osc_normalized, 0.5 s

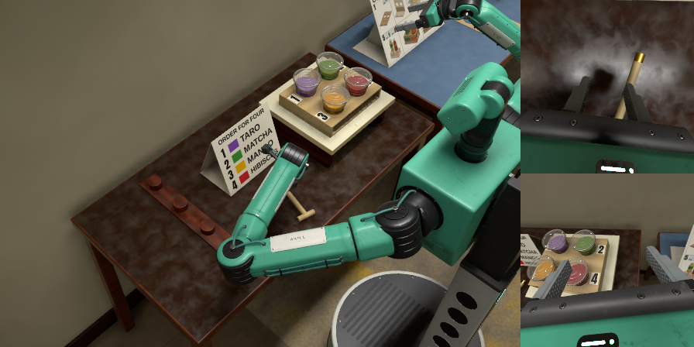R 527 -426 416, 82 22 -53, 26 -97 0, 110. L 514 186 83, 26 -3 -97, -16 -99 -1, 50. Base. Camera -230 1053 1526, 44 -46 -77, -72 -69 0

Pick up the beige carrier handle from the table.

[-0.001, 0.004, 0.002, 0.000, 0.000, 0.000, -1.00, -0.039, -0.182, -0.006, 0.000, 0.002, -0.090, 0.10, 0.000, 0.000, 0.000]
